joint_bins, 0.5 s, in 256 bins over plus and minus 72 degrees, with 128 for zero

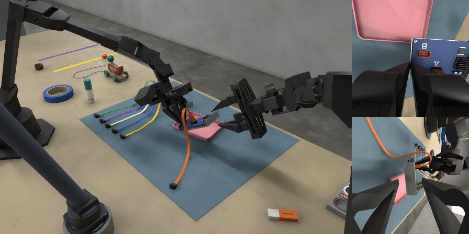R joints 34 24 97 72 54 -13, 399 -57 921, -11 85 -51, 0 52 86, 40. L joints 45 23 93 29 45 -145, 373 54 871, 1 -50 -87, 12 -86 50, 2. Camera -178 -422 1350, 63 57 -53, 66 -75 -3

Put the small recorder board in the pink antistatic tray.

112 113 131 118 145 135 154 124 145 91 98 169 146 0
